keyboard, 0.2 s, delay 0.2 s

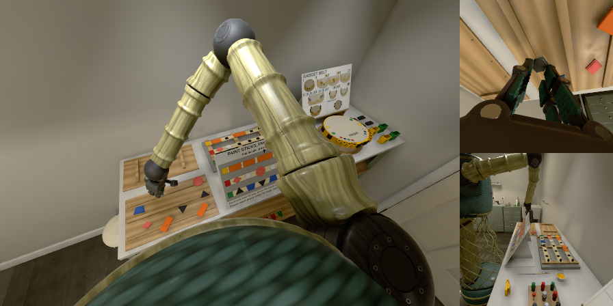R -349 725 374, -34 94 9, -29 -1 -96, 22. Base. Head -27 50. Camera 819, 0 76 65, 100 0 0

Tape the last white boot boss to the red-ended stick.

> d38 f1 w38 q8 x1
